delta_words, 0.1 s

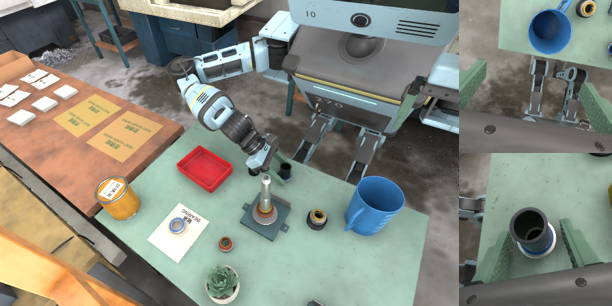R 111 608 445, 65 69 -30, -42 0 -91, 57. L 330 319 302, 0 100 0, -80 0 59, 110. Base. Camera 625, -7 74 66, 100 9 0

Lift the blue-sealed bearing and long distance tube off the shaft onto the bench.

R up 1 open 4 L right 0 B500500500
